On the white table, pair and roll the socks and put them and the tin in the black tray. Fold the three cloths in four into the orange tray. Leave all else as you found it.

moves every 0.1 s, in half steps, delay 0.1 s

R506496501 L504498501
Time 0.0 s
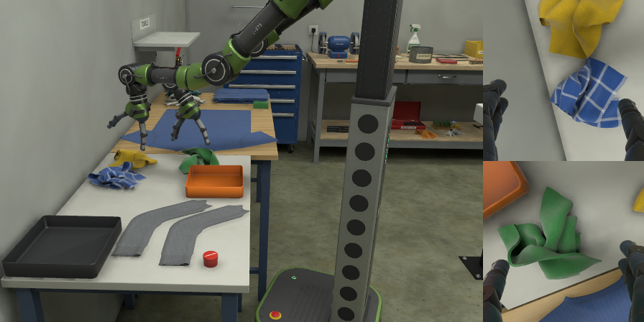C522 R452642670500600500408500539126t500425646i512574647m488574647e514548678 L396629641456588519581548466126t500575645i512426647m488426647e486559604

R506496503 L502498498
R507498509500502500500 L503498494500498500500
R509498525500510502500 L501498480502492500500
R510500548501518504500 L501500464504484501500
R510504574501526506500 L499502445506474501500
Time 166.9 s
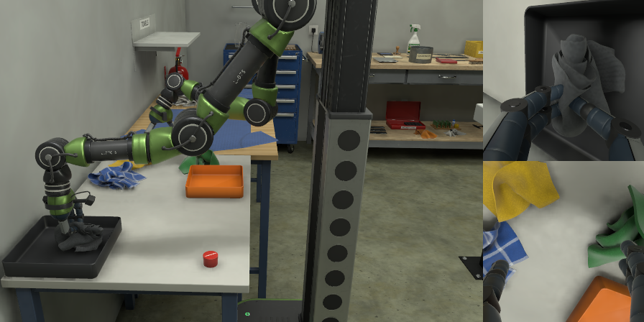C522 R426642657500600499587500549126t500425645i512574647m488574646e520601632 L386654519502585553499553415002t500514645i512494647m488496648e471584514

L501520470528500499500
L502514478520500502500
L502510486512500502500
hold
L502500496502500500500
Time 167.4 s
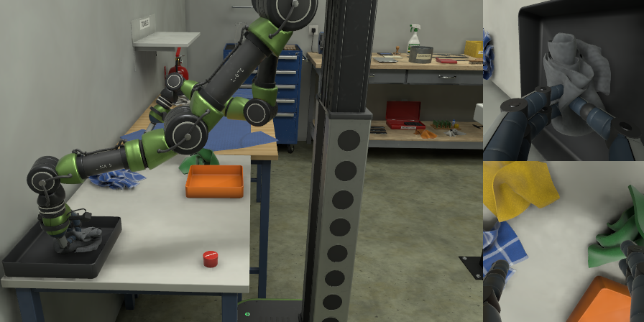C522 R426642657500600499587500549126t500425645i512574647m488574646e520601632 L386658514501575566499566425001t500514645i512494647m488496648e467580507

hold
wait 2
L502498498
L502500494502500500500
L502500488504500500500
L502500484506500500500
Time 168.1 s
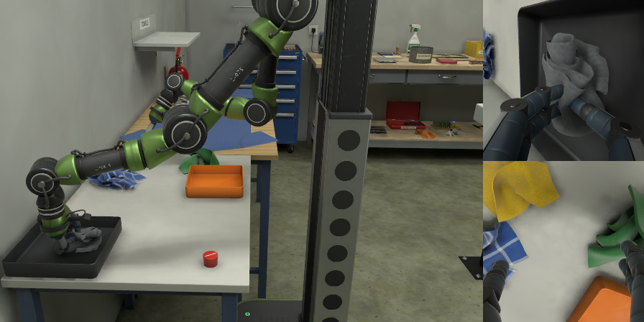C522 R426642657500600499587500549126t500425645i512574647m488574646e520601632 L386658514501574567499567426001t500514645i512494647m488496648e467580506

L502500482508500500500
L502500480508500502500
L502502484508500502500
L502502488
hold
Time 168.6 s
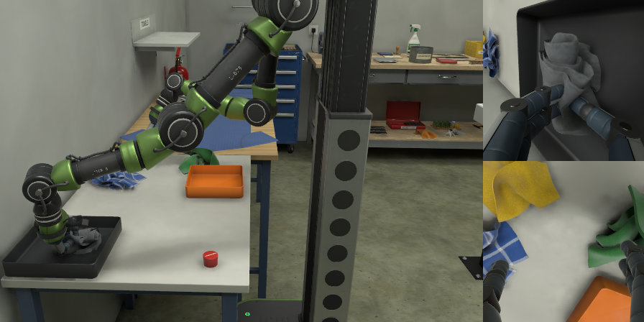C522 R426642657500600499587500549126t500425645i512574647m488574646e520601632 L386658510501571571499571429001t500514645i512494647m488496648e465577503

hold
hold
hold
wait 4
L504498498492500500500t500489495i500509495m500510494
L504500498482498500500t500497498i500499498m500499497
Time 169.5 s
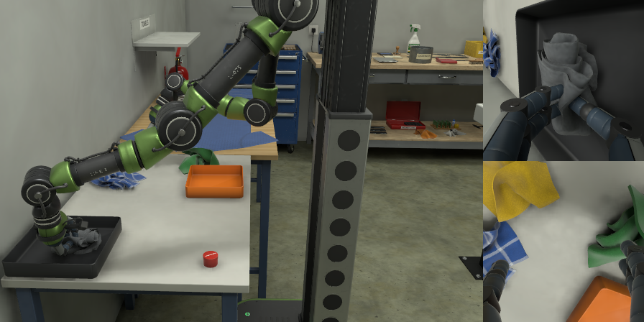C522 R426642657500600499587500549126t500425645i512574647m488574646e520601632 L386659509501570571499571430001t500514645i512494647m488496648e464576502

L502502498474498500500t500508500i500486499m500485499
L502502498472500501500t500512501i500482499m500481499
L502502496472500501500t500513502i500482500m500480500
L502502496474500500500t500508501m500489500
L502500498474500500500t500505500i500496500
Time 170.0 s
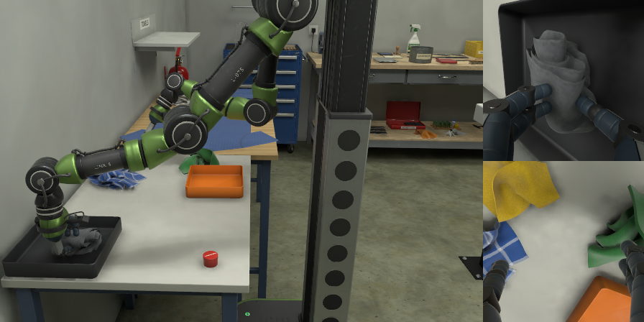C522 R426642657500600499587500549126t500425645i512574647m488574646e520601632 L386660508501583556499556417033t500525646i512475647m488475646e468581507

L502498498472500501500
L502498498470500501500i500501500
L504498498470500501500i500501500
L502496498468500501500t500498500i500502500m500502500
L502496494466500501500t500494499i500504499m500504499
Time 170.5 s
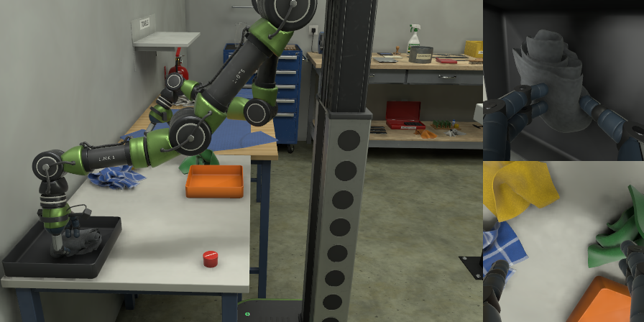C522 R426642657500600499587500549126t500425645i512574647m488574646e520601632 L386660507500592539499539408036t500528645i512474646m488475646e470583511

L502496496462500501500t500490497i500507498m500507498
L502496496460500501500t500492498
L502494498460500501500t500496500i500504500m500503500
L502492498462500501500t500500501i500501501
L502484500472500501500t500502501
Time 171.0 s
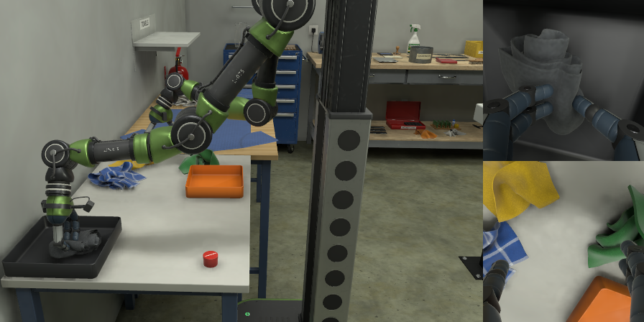C522 R426642657500600499587500549126t500425645i512574647m488574646e520601632 L386659505500600510499510401021t500519644i512480646m488481645e471584518

L502476502482500500500t500501501
L502470502490500500500t500501501
L504470502494500500500t500501501m500500501
L508472498
L512472496502500500500t500505501i500496501m500495501
